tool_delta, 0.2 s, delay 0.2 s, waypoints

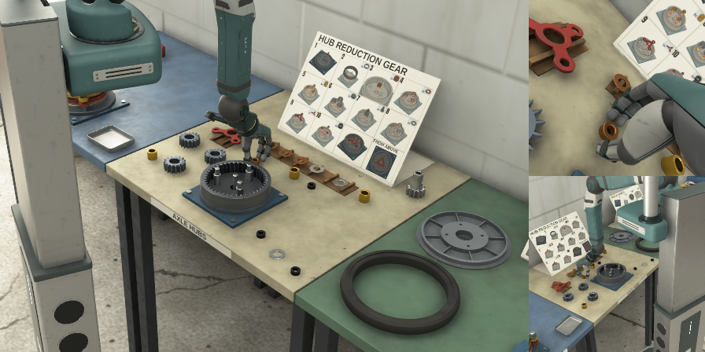R 10 1069 1764, -2 100 2, 66 0 75, 31, tips 15 24 125, 24 70 126, 6 70 125. Base. Camera 1084, 2 54 84, 100 -3 0

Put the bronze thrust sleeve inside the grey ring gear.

R501500499500500500493t500506500i500494500m500495500 B500500500
